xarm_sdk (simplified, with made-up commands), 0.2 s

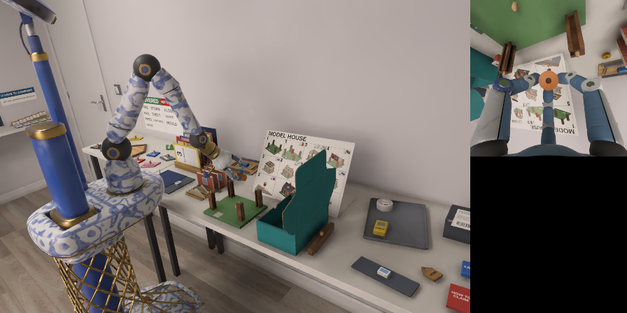R 430 -284 937, 55 -25 -79, 72 62 31, 23, tips 0 -22 146, 19 11 146, -12 6 142. Base. Camera -496 -1165 1548, 67 64 -38, 66 -75 -10
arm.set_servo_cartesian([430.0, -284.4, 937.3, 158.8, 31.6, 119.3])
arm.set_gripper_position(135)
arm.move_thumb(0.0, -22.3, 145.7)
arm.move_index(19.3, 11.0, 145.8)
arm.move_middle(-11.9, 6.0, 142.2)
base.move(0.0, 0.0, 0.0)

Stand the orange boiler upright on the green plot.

arm.set_servo_cartesian([385.5, -303.1, 930.8, 154.3, 34.1, 125.3])
arm.set_gripper_position(47)
arm.move_thumb(0.0, -11.5, 140.9)
arm.move_index(11.1, -1.1, 139.9)
arm.move_middle(-11.4, 4.8, 141.6)
base.move(0.1, 0.1, 0.0)
